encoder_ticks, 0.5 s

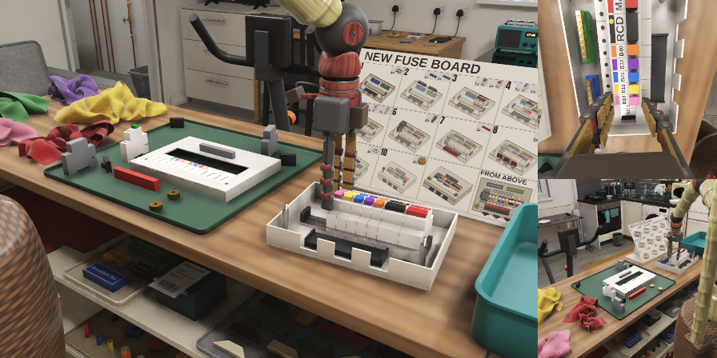R joints 22 27 25 78 -1 49 46, 633 -250 79, 0 -1 -100, -93 -37 0, 48. Torso joints 244. Base. Camera 24 -811 480, 58 70 -42, 77 -63 0
2303,2359,2334,2937,2040,2604,2574,48,244,0,0,2048

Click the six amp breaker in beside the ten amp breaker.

2284,2335,2339,2961,2041,2601,2589,59,244,0,0,2048
